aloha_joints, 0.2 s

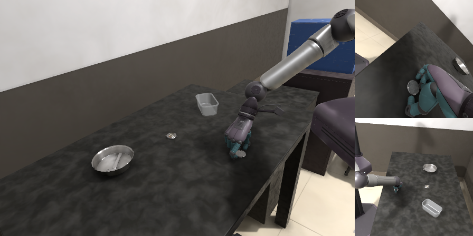R joints 10 86 57 105 -54 33 -68, 291 304 -3, 0 0 -100, -68 73 0, 31, tips 16 15 107, 16 79 108, 6 43 74, -10 40 66, -22 39 60. Torso joints 717. Camera -364 513 537, 88 1 -48, -4 -99 -9
[0.177, 1.504, 0.993, 1.831, -0.937, 0.584, -1.191, 0.33, 0.016, 0.015, 0.107, 0.016, 0.079, 0.108, 0.006, 0.043, 0.074, -0.010, 0.040, 0.066, -0.022, 0.039, 0.060, 0.717]

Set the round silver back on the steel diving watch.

[0.177, 1.507, 0.990, 1.830, -0.939, 0.582, -1.192, 0.26, 0.017, 0.020, 0.106, 0.017, 0.074, 0.108, 0.006, 0.043, 0.074, -0.010, 0.040, 0.066, -0.021, 0.039, 0.060, 0.716]
